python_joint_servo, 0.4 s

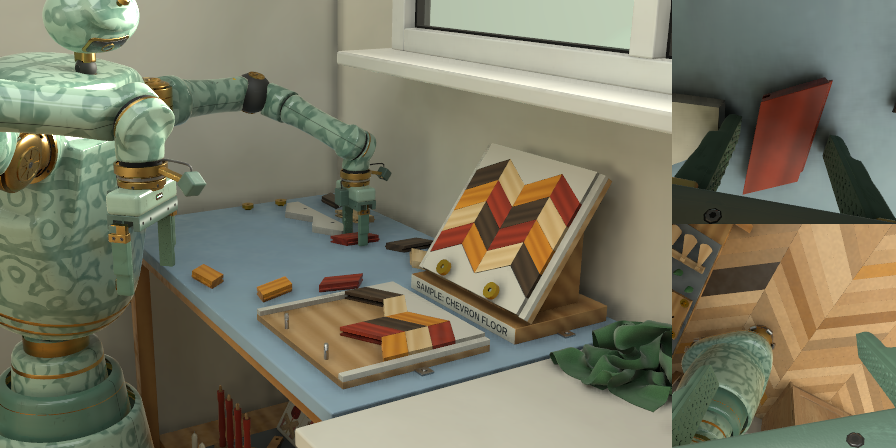R joints -3 115 21 118 142 -98 64, 417 -382 215, 0 0 -100, 0 -100 0, 110. L joints 102 73 -108 93 113 -84 -95, 483 466 15, 0 0 -100, 65 -76 1, 66. Torso joints 232. Base. Camera 983 -1420 628, -27 92 -29, 96 28 0
right.servo_j([-0.060, 2.003, 0.358, 2.061, 2.480, -1.706, 1.117])
right.gripper.move(0.110)
left.servo_j([1.782, 1.277, -1.893, 1.621, 1.972, -1.460, -1.660])
left.gripper.move(0.066)
torso.move(0.232)
base.move(0.000, 0.000, 0.000)

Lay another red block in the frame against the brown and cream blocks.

left.servo_j([1.780, 1.283, -1.892, 1.630, 1.959, -1.451, -1.656])
left.gripper.move(0.030)
